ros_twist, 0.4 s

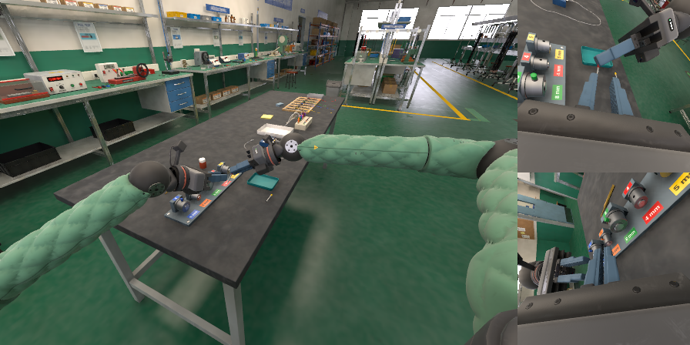R 736 -200 118, 40 81 -44, 32 -57 -76, 4. L 703 -143 129, 33 -86 -38, -89 -42 16, 21. Camera 143 -38 493, 78 -33 -53, -39 -92 0

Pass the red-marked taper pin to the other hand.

right_twist: {linear: {x: 0.102, y: 0.030, z: -0.004}, angular: {x: -0.56, y: -0.44, z: 0.12}}
right_gripper: {position: 0.000}
left_twist: {linear: {x: 0.044, y: 0.035, z: 0.038}, angular: {x: 0.37, y: 0.05, z: -0.03}}
left_gripper: {position: 0.021}
